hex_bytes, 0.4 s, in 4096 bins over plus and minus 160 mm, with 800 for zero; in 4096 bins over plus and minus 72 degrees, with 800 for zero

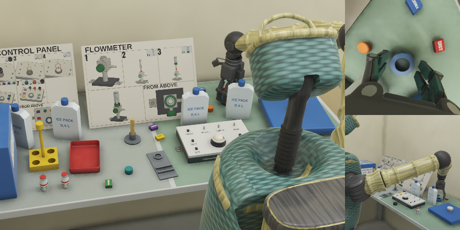R 269 1073 1717, -1 100 0, 69 0 72, 75. Camera 1109, 2 57 82, 100 -4 0

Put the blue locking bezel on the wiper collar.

7F180486C800800800550
